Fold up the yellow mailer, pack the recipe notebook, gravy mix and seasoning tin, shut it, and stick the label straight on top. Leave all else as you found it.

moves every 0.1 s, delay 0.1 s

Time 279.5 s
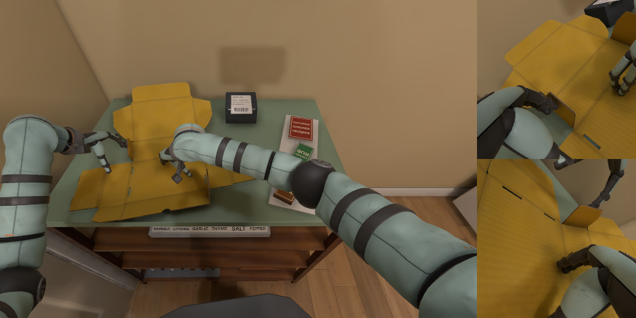C550 R450628352505599514412498547081t513490603i518590604m504591605e535580307 L411613351521598497486500401080t513511603i519416606m504410605e403602265

Rt504504500 L512510513502518506500i499506501
Rm502500501 L510513514502516506500i499503500
L508515514502514506500
Rm502500501 L506514512503512506500i500493499
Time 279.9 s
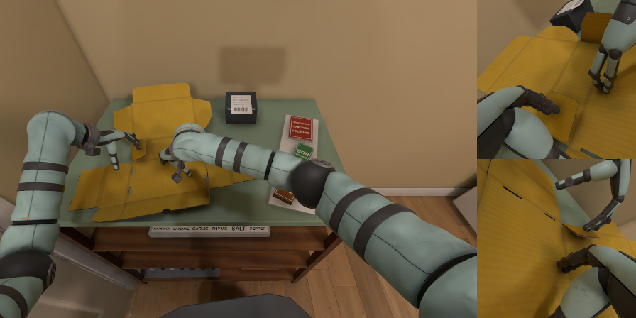C550 R450628352505599514412498547081t513489602i518589604m504591605e535580307 L415618356511599495464500407080t513511603i518422606m504411605e405600269

L503511509502511505500i500490498
Rm502499501 L500507506502508503500i500491498m500499500
L499503503501503501500
L499497500
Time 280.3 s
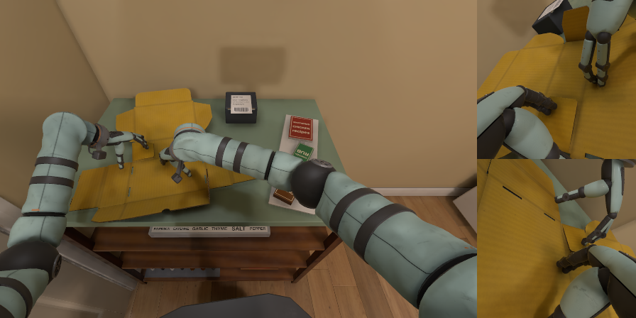C550 R450628352505599514412498547081t513489602i518589604m504591605e535580307 L416622359505600498451500413080t513511603i518412604m504411605e407598272

L497491496500501500500
L496489495500503500500
Rm502498500 L496490495500503501500
Rt503504501 L497489495501504501500
